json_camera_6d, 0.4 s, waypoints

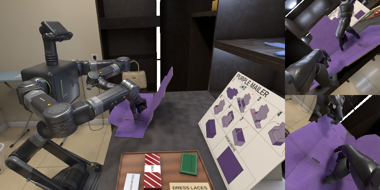R -23 114 951, 18 92 35, 14 -37 92, 70, tips 15 -11 123, 14 105 123, 6 43 75, -10 40 66, -21 39 60. L -126 40 1069, 44 86 27, -88 34 34, 29, tips 16 -16 107, 16 -76 107, 6 -44 75, -10 -41 66, -21 -39 60. Base. Camera 484, -4 -92 -39
{"right": {"position": [-0.023, 0.114, 0.951], "rotation": [-0.974, 0.119, 0.194, 0.137, -0.375, 0.917], "gripper": 0.070, "thumb": [0.015, -0.011, 0.123], "index": [0.014, 0.105, 0.123], "middle": [0.006, 0.043, 0.075], "ring": [-0.010, 0.040, 0.066], "little": [-0.021, 0.039, 0.060]}, "left": {"position": [-0.126, 0.040, 1.069], "rotation": [-0.202, 0.387, -0.900, -0.877, 0.338, 0.342], "gripper": 0.029, "thumb": [0.016, -0.016, 0.107], "index": [0.016, -0.076, 0.107], "middle": [0.006, -0.044, 0.075], "ring": [-0.010, -0.041, 0.066], "little": [-0.021, -0.039, 0.060]}, "base": [0.000, 0.000, 0.000]}

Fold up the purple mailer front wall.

{"right": {"position": [-0.026, 0.125, 0.953], "rotation": [-0.977, 0.117, 0.178, 0.130, -0.335, 0.933], "gripper": 0.055, "thumb": [0.015, -0.012, 0.123], "index": [0.019, 0.091, 0.127], "middle": [0.006, 0.043, 0.075], "ring": [-0.010, 0.040, 0.066], "little": [-0.021, 0.039, 0.060]}, "left": {"position": [-0.101, 0.018, 1.058], "rotation": [-0.236, 0.385, -0.892, -0.820, 0.414, 0.395], "gripper": 0.024, "thumb": [0.016, -0.020, 0.105], "index": [0.016, -0.076, 0.107], "middle": [0.006, -0.044, 0.074], "ring": [-0.010, -0.040, 0.067], "little": [-0.021, -0.039, 0.060]}, "base": [0.000, 0.000, 0.000]}
